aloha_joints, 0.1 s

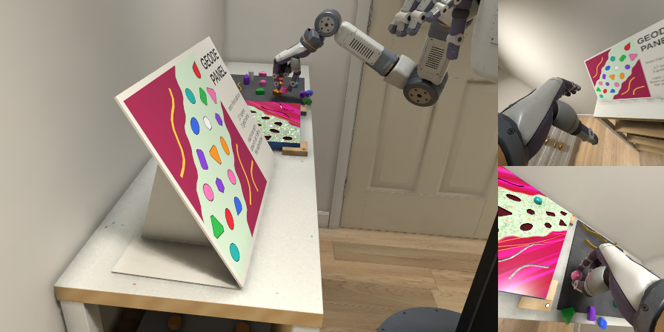R joints -24 23 61 118 36 -81 2, 267 -622 911, 3 -2 -100, 76 -65 4, 8, tips 15 30 124, 16 62 126, 7 44 67, -10 40 59, -21 40 54. L joints 125 17 -97 143 -113 99 -54, 381 22 1162, 35 0 -94, -94 -2 -35, 96, tips 15 12 123, 21 -106 124, 4 -106 125, -13 -107 122, -28 -104 102. Torso joints 740. Base. Camera 832 470 1257, -34 -82 -45, -93 37 2
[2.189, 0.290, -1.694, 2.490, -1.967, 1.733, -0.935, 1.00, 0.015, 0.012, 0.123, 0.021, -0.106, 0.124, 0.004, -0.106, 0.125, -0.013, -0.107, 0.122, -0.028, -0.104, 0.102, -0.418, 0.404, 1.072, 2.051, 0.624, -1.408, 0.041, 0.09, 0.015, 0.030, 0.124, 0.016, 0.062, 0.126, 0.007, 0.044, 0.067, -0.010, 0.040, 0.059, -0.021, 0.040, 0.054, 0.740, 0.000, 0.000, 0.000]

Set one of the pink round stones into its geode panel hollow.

[2.189, 0.290, -1.694, 2.490, -1.968, 1.732, -0.935, 1.00, 0.015, 0.012, 0.123, 0.021, -0.106, 0.124, 0.004, -0.106, 0.125, -0.013, -0.107, 0.122, -0.028, -0.104, 0.102, -0.377, 0.410, 0.937, 2.120, 0.601, -1.428, 0.061, 0.00, 0.017, 0.042, 0.121, 0.017, 0.051, 0.122, 0.007, 0.044, 0.064, -0.010, 0.041, 0.058, -0.021, 0.041, 0.052, 0.740, 0.000, 0.000, 0.000]
